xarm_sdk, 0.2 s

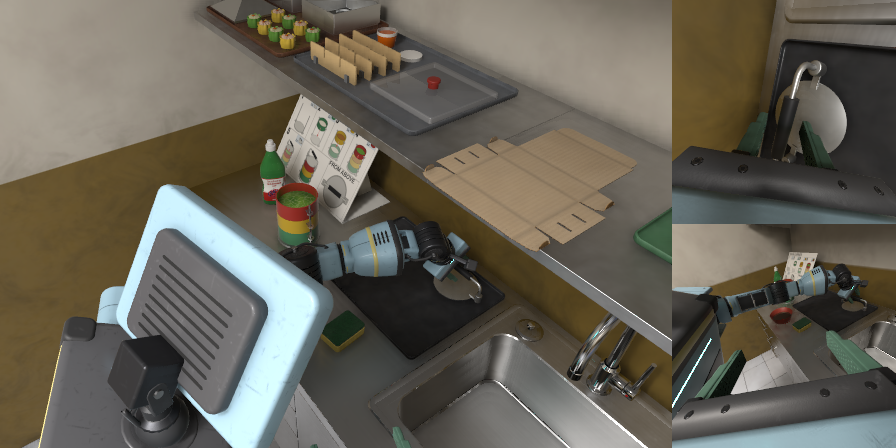R 360 -64 319, 2 95 -32, 100 -1 3, 110. L 779 462 65, 58 21 -78, -72 -31 -62, 44. Base. Camera 249 -407 1037, 17 74 -65, 98 -22 0
right.set_servo_cartesian([359.8, -64.4, 318.8, 175.0, -71.4, 94.2])
right.set_gripper_position(850)
left.set_servo_cartesian([778.7, 461.6, 64.6, -141.7, -1.4, -68.1])
left.set_gripper_position(343)
base.move(0.0, 0.0, 0.0)

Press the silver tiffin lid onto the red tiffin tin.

right.set_servo_cartesian([359.8, -64.3, 318.8, 175.0, -71.4, 94.2])
left.set_servo_cartesian([779.8, 462.7, 63.7, -141.6, -1.4, -68.1])
base.move(-0.2, 0.1, 0.0)
